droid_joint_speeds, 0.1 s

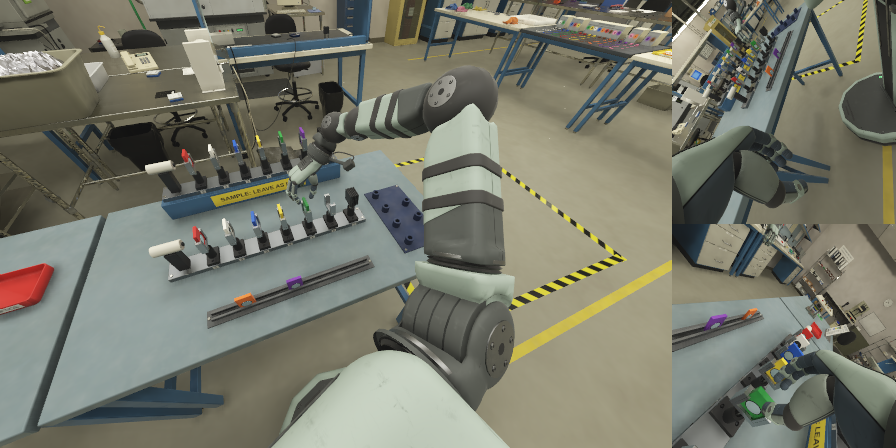R joints 140 38 4 86 -15 -55 -84, 516 -286 162, -2 6 -100, 26 96 5, 26, tips 12 20 104, 20 59 106, 5 59 105, -8 34 55. L joints 157 26 -90 115 -65 -47 -100, 197 482 159, -8 9 -99, -61 79 12, 30, tips 13 -18 104, 17 -60 105, 3 -60 105, -11 -61 103. Torso joints 713. Base. Head -41 50. Camera 111 -50 602, 48 -42 -77, -66 -75 0

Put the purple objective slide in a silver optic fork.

[0.06, -0.13, -0.02, 0.13, -0.19, -0.25, -0.30, 0.67, 0.000, 0.000, 0.000, 0.000, 0.000, 0.000, 0.000, 0.000, 0.000, 0.000, 0.000, 0.000, 0.00, 0.00, 0.00, 0.00, 0.00, 0.00, 0.00, 0.63, 0.000, 0.000, 0.000, 0.000, 0.000, 0.000, 0.000, 0.000, 0.000, 0.000, 0.000, 0.000, 0.000, 0.000, 0.000, 0.00, 0.00, 0.00]
